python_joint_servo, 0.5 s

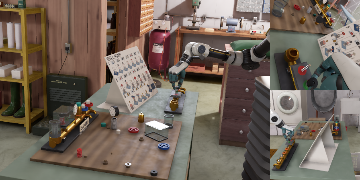R joints 3 52 107 64 -68 -16, 447 -395 990, -1 0 -100, 88 48 -1, 5, tips 13 33 124, 16 61 125, 6 44 70, -10 40 61, -20 39 55. Torso joints 446. Base. Camera 732 1382 1482, -3 -96 -28, -100 2 4
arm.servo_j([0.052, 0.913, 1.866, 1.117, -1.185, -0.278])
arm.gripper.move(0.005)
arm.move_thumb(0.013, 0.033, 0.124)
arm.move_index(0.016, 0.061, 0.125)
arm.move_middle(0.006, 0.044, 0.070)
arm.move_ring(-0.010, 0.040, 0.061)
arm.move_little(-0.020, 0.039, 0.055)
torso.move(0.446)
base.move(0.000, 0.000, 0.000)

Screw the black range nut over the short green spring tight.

arm.servo_j([0.077, 0.522, 1.982, 0.182, -1.484, 0.615])
arm.gripper.move(0.000)
arm.move_thumb(0.020, 0.069, 0.106)
arm.move_index(0.023, 0.023, 0.104)
arm.move_middle(0.006, 0.044, 0.065)
arm.move_ring(-0.010, 0.041, 0.058)
arm.move_little(-0.021, 0.040, 0.052)
